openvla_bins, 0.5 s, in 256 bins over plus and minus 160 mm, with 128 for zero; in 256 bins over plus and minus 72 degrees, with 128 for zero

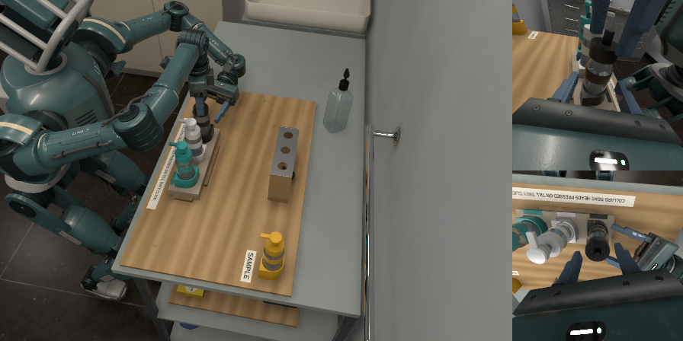R -165 -197 1217, -3 63 77, -11 -77 63, 59. L -154 -174 1289, -43 83 -37, -90 -35 26, 67. Base. Camera 1004, 3 -63 -78

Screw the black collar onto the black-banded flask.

128 137 138 129 128 128 45 118 150 120 128 128 129 63 128 128 128
